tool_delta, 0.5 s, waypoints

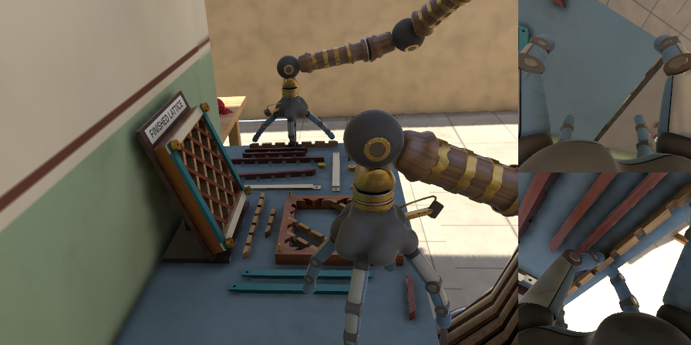R 67 687 1735, 0 100 0, 13 0 99, 6, tips 0 -13 178, 143 0 159, 0 13 178, -144 0 158. L 136 543 642, 0 100 0, 89 0 -46, 195, tips 0 110 179, 110 0 179, 0 -110 179, -110 0 179. Base. Camera 713, -4 42 91, 100 9 0

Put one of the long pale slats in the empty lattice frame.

R497480450500500502494t500513492i500500500m500480487r500500500 L500500500501500499500 B500500500
